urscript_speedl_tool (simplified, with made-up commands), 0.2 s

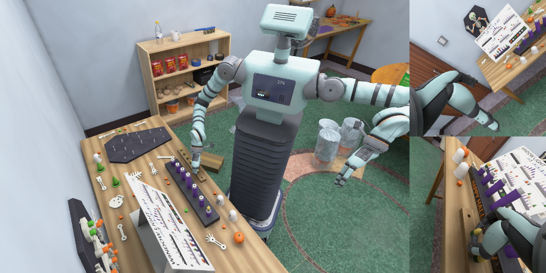R -57 938 805, 0 100 1, -22 1 -97, 4, tips 14 25 91, 15 47 92, 5 37 61. L 452 585 481, 0 100 0, 80 0 60, 81, tips 13 10 103, 18 -89 104, 3 -90 105. Base. Camera 957, -1 65 76, 100 2 0

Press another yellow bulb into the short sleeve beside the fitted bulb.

right: speedl(in_tool([0.002, 0.007, -0.092, -0.04, -0.05, -0.02]), a=5)
right: rq_move(255)
right: set_thumb([0.004, 0.007, -0.003])
right: set_index([0.004, -0.013, -0.002])
right: set_middle([0.000, 0.000, -0.005])
left: speedl(in_tool([0.000, 0.000, 0.000, 0.00, 0.00, 0.00]), a=5)
left: rq_move(0)
left: set_thumb([0.000, 0.000, 0.000])
left: set_index([0.000, 0.000, 0.000])
left: set_middle([0.000, 0.000, 0.000])
set_base([0.000, 0.000, 0.00])
